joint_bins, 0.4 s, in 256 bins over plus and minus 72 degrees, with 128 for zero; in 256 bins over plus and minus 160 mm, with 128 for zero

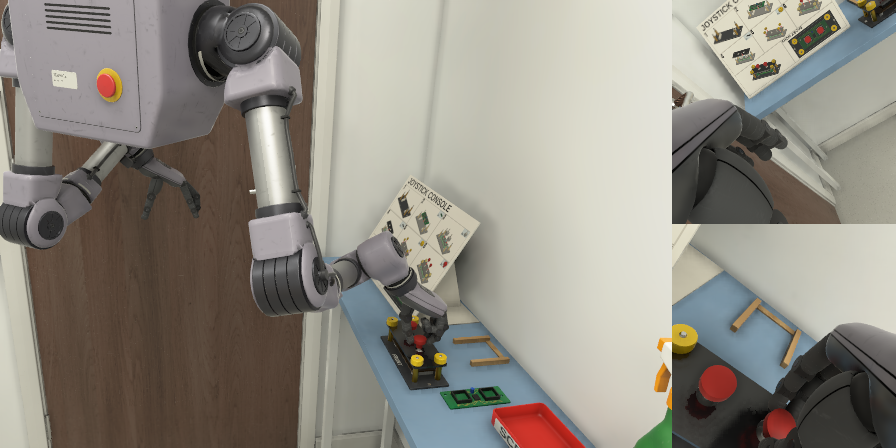R joints -26 21 103 -17 -61 72, 308 -456 876, 0 0 -100, 60 -80 0, 21, tips 15 27 125, 22 62 126, 5 64 125, -11 40 66, -27 38 60. L joints -17 -2 139 25 -94 -39, 320 189 1019, 0 0 -100, -70 72 0, 96, tips 15 12 123, 26 -105 124, 5 -106 125, -16 -106 122, -40 -102 103. Torso joints 615. Base. Camera -721 -684 1484, 87 37 -34, 41 -91 6

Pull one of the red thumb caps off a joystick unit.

128 129 129 129 127 128 10 130 143 122 127 120 126 128 121 126 128 128 124 128 128 125 128 128 128 128 128 128 255 128 128 128 128 128 128 128 128 128 128 128 128 128 128 128 128 128 128 128
